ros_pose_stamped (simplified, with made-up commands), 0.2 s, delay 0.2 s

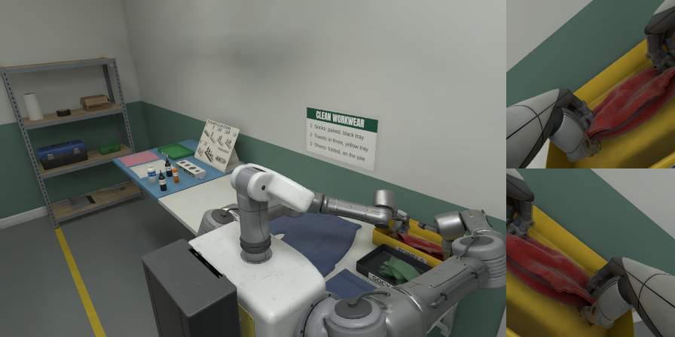R 859 -105 33, 3 0 -100, 100 1 3, 22, tips 15 31 135, 25 70 136, 6 70 135, -12 69 131. L 858 93 34, 3 0 -100, -100 1 -3, 27, tips 15 -29 134, 25 -72 135, 6 -71 135, -11 -71 132. Base. Camera -293 -478 851, 55 74 -38, 78 -62 -6
right_pose: {position: {x: 0.8594, y: -0.1049, z: 0.0328}, orientation: {x: 0.705, y: 0.709, z: 0.010, w: 0.011}}
right_gripper: {position: 0.0222}
right_thumb: {thumb_x: 0.0154, thumb_y: 0.0314, thumb_z: 0.1346}
right_index: {index_x: 0.0251, index_y: 0.0699, index_z: 0.1356}
right_middle: {middle_x: 0.0063, middle_y: 0.0697, middle_z: 0.1355}
right_ring: {ring_x: -0.0116, ring_y: 0.0692, ring_z: 0.1311}
left_pose: {position: {x: 0.8576, y: 0.0929, z: 0.0336}, orientation: {x: -0.704, y: 0.710, z: -0.012, w: 0.012}}
left_gripper: {position: 0.0265}
left_thumb: {thumb_x: 0.0150, thumb_y: -0.0291, thumb_z: 0.1342}
left_index: {index_x: 0.0249, index_y: -0.0722, index_z: 0.1353}
left_middle: {middle_x: 0.0064, middle_y: -0.0714, middle_z: 0.1352}
left_ring: {ring_x: -0.0110, ring_y: -0.0714, ring_z: 0.1316}
base: {forward: 0.0000, left: 0.0000, turn_left: 0.000}

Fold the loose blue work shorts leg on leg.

right_pose: {position: {x: 0.8548, y: -0.1045, z: 0.0371}, orientation: {x: 0.706, y: 0.709, z: 0.003, w: 0.004}}
right_gripper: {position: 0.0287}
right_thumb: {thumb_x: 0.0153, thumb_y: 0.0281, thumb_z: 0.1344}
right_index: {index_x: 0.0250, index_y: 0.0735, index_z: 0.1354}
right_middle: {middle_x: 0.0063, middle_y: 0.0734, middle_z: 0.1353}
right_ring: {ring_x: -0.0116, ring_y: 0.0736, ring_z: 0.1311}
left_pose: {position: {x: 0.8540, y: 0.0930, z: 0.0386}, orientation: {x: -0.704, y: 0.710, z: -0.006, w: 0.005}}
left_gripper: {position: 0.0323}
left_thumb: {thumb_x: 0.0149, thumb_y: -0.0274, thumb_z: 0.1341}
left_index: {index_x: 0.0249, index_y: -0.0745, index_z: 0.1353}
left_middle: {middle_x: 0.0064, middle_y: -0.0738, middle_z: 0.1352}
left_ring: {ring_x: -0.0110, ring_y: -0.0741, ring_z: 0.1316}
base: {forward: 0.0000, left: 0.0001, turn_left: 0.000}
